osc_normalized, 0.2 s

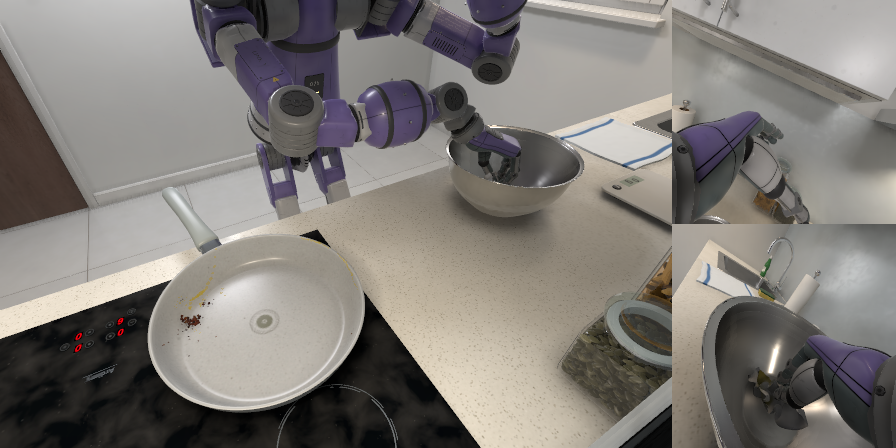R 454 246 46, 13 17 -98, 60 77 21, 0, tips 16 40 124, 23 50 126, 8 50 126, -13 47 122. L 481 191 430, 65 -64 -40, -75 -61 -25, 96, tips 15 12 123, 21 -106 124, 4 -106 125, -13 -107 122. Camera 901 -370 486, -70 34 -63, 46 89 -3

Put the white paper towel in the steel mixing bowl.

[0.000, 0.000, 0.000, 0.000, 0.000, 0.000, 1.00, -0.008, -0.063, 0.029, 0.005, 0.052, 0.025, -0.003, 0.031, 0.012, -0.003, 0.025, 0.004, 0.000, 0.000, 0.000, 0.000, 0.000, 0.000, -1.00, 0.000, 0.000, 0.000, 0.000, 0.000, 0.000, 0.000, 0.000, 0.000, 0.000, 0.000, 0.000]
